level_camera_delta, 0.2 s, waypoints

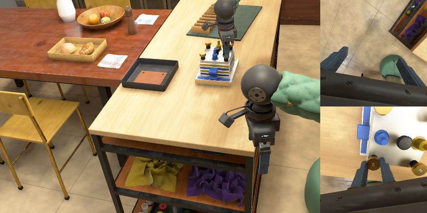R 189 784 1368, 0 100 0, -4 0 100, 27. L 165 666 648, 0 100 0, 0 0 100, 110. Base. Camera 927, -8 60 80, 99 13 0

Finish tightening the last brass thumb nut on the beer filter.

R498499500501521501473 L500500500500500500500 B500500500
